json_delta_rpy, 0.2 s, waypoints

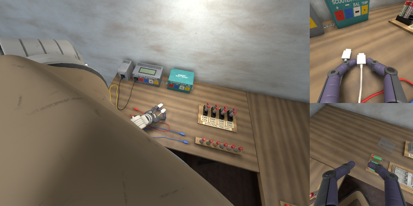R 424 -379 1018, 52 -37 -77, -58 -82 0, 31, tips 0 -24 146, 0 24 146. L 317 276 833, 80 7 -59, 9 -100 1, 22, tips 0 19 147, 0 -19 147. Base. Head 49 59. Camera 58 50 1512, 34 39 -86, 75 -66 0

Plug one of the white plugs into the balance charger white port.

{"right": {"position": {"x": 0.1, "y": 0.2, "z": 0.0}, "thumb": {"thumb_x": 0.0, "thumb_y": 0.7, "thumb_z": -0.5}, "index": {"index_x": 0.0, "index_y": 0.3, "index_z": 0.1}}, "left": {"position": {"x": -0.8, "y": 1.1, "z": -2.1}, "rotation": {"roll": 0.2, "pitch": 0.3, "yaw": 0.1}, "grip": 0.04, "thumb": {"thumb_x": 0.0, "thumb_y": -5.1, "thumb_z": -0.1}, "index": {"index_x": 0.0, "index_y": 3.7, "index_z": -0.1}}, "head": {"pan": -0.1, "tilt": 0.0}}
